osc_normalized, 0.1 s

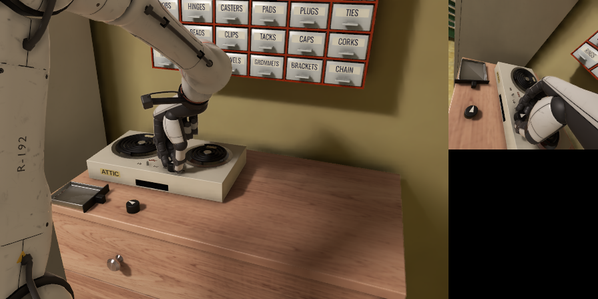R 532 284 79, 1 1 -100, 31 95 1, 19, tips 21 44 175, 34 85 177, 9 84 176, -15 61 80, -31 60 73. Base. Camera 7 -363 505, 66 61 -43, 68 -74 0

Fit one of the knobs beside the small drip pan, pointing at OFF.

[0.004, 0.002, 0.041, 0.000, 0.000, 0.000, 0.93, 0.000, 0.000, 0.000, 0.000, 0.000, 0.000, 0.000, 0.000, 0.000, 0.000, 0.000, 0.000, 0.000, 0.000, 0.000, 0.000, 0.000, 0.000]
